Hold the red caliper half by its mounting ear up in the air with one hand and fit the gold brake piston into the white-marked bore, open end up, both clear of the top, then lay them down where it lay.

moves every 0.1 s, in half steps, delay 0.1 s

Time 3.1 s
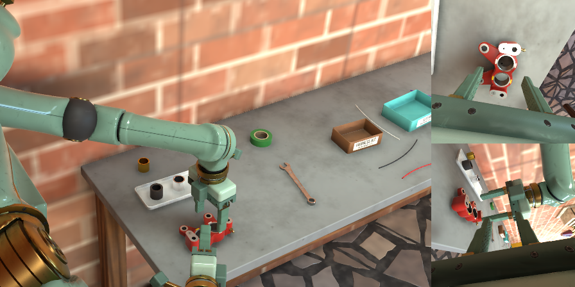C537 R506742488502500600500400500042e496718366 L509759517502600501563500422068e436700528

L492552497
L498548498
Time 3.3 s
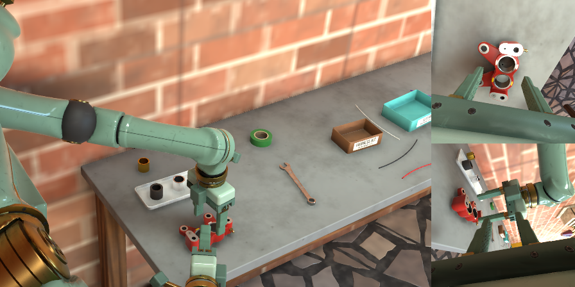C537 R506742488502500600500400500042e496718366 L508761517502600501563500422068e435702527

L500534498
L500520498
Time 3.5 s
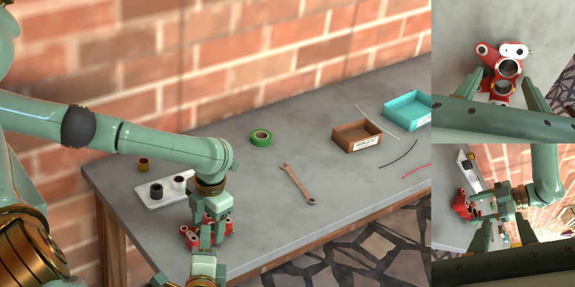C537 R506742488502500600500400500042e496718366 L508768517502600501563500422068e435704525

L500508500
L500502500500500500460
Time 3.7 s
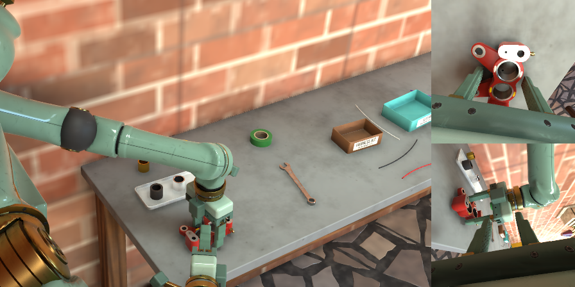C537 R506742488502500600500400500042e496718366 L508771517502600501563500422068e436704524

L498500500500500500460
L498498502500500500460
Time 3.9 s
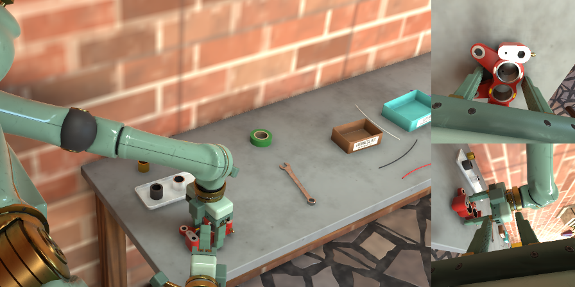C537 R506742488502500600500400500042e496718366 L508771517502600501563500422056e436704524

L498498502500500500460
L498498502500500500460
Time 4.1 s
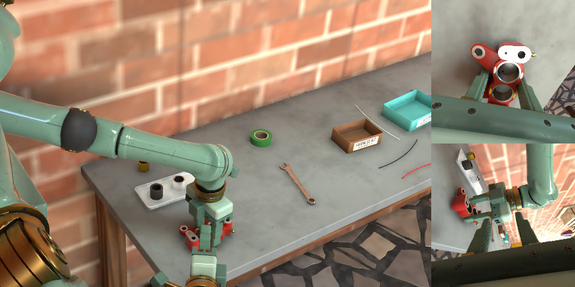C537 R506742488502500600500400500042e496718366 L508771517501600501563500422048e436704524

L500498500500500498460
hold
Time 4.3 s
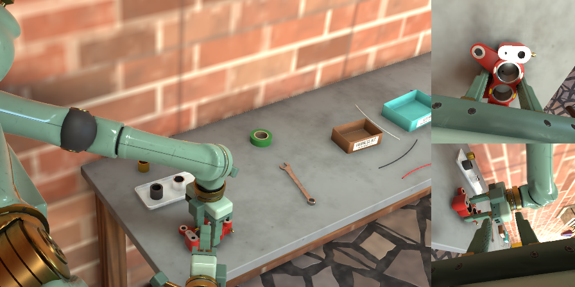C537 R506742488502500600500400500042e496718366 L508771517501600501563500422048e436704524

L500476500
L500444500500498500500
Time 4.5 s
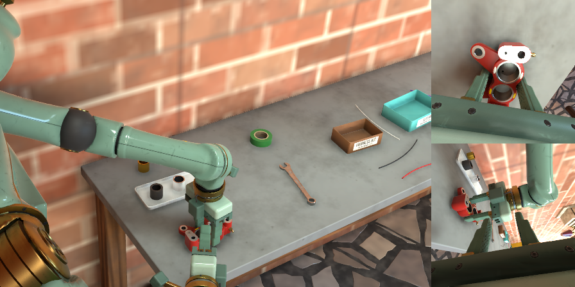C537 R506742488502500600500400500042e496718366 L508771517502600501563500422048e435704524

L504428502500486500500
L506432505500470502500
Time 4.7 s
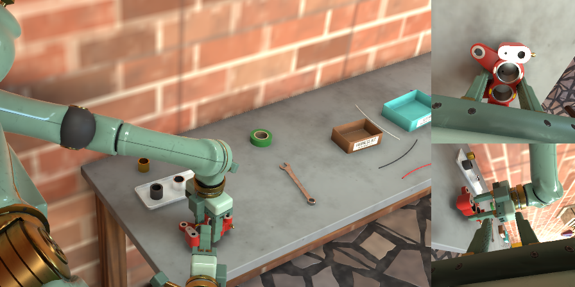C537 R506742488502500600500400500042e496718366 L508766517502600501563500423048e435703526

L509446507500458502500
L513454508498452500500
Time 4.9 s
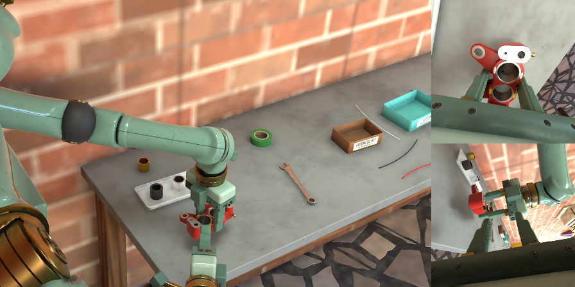C537 R506742488502500600500400500042e496718366 L508759518502600501571500430048e436701528

R499500510 L513460510498448500500
R499498526 L513464510500446502500
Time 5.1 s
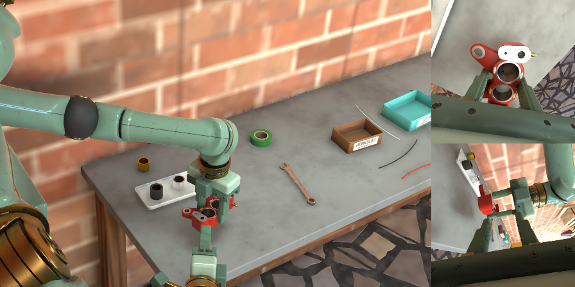C537 R506742488502500600500400500042e496718366 L510755519501600501582499443048e437699528

R500496536 L513464510500448500500
R499496540 L513464510500448500500
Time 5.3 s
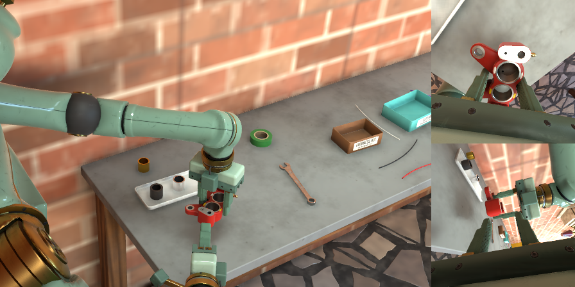C537 R506742491502500600500400500042e496719368 L511751520501600501592500461048e439696527

R499496540 L511466509500448500500
R499496540 L511466507498446500500
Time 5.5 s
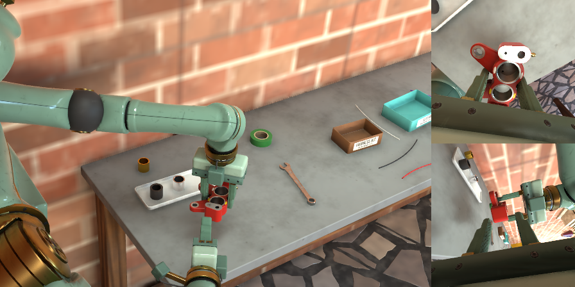C537 R506742495502500600500400500042e497720372 L513748521501600501598500479048e440694527

R501496530 L509474505498460500500
hold
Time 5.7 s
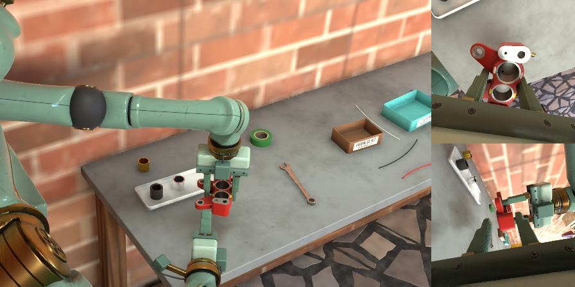C537 R506742499502500600500400500042e497721376 L514745522500600501600500495048e441691527

L500494500
hold
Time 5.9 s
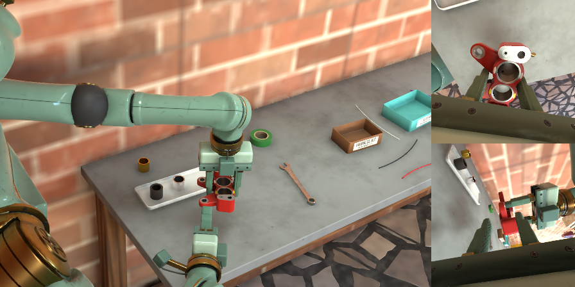C537 R506742502502500600500400500042e497721378 L515743522500600500600500507048e442690526

hold
hold
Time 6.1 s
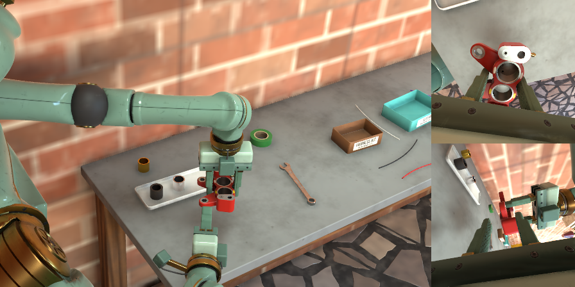C537 R506742501502500600500400500042e497721378 L515743522500600500600500507048e442690526

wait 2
R499498524
R498498548500502500500
